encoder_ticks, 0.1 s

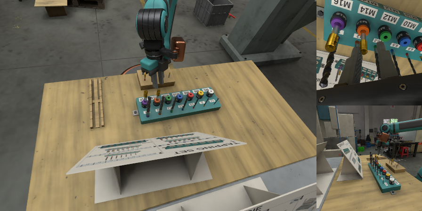R joints 38 -25 121 13 75 -61, 388 -194 145, 25 8 -96, -34 94 -1, 25. Camera 751 -438 627, -46 33 -83, 45 89 11
2481,1768,3427,2198,2904,1359,25

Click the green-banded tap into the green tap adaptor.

2534,1696,3465,2202,2950,1314,25
